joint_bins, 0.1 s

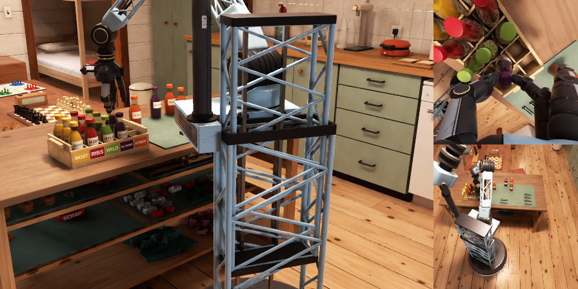R joints -17 36 31 108 -32 43 87, 559 403 980, 7 -2 -100, 93 -35 7, 23, tips 0 -25 176, 30 108 170, 0 21 178, -30 95 177. Torso joints 543. Base. Camera -1354 562 1464, 90 -28 -33, -30 -96 0

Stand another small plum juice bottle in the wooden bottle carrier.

127 129 127 128 127 127 129 13 128 128 128 128 128 128 128 128 128 128 128 128 128 128 128 128
